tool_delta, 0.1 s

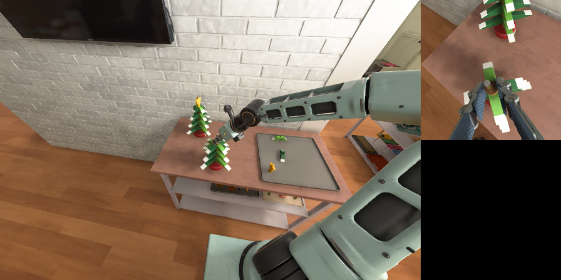R 36 484 481, -36 84 41, 75 0 66, 23. Base. Camera 687, 0 71 71, 100 0 0

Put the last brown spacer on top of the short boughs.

R500500500500500500519 B500500500
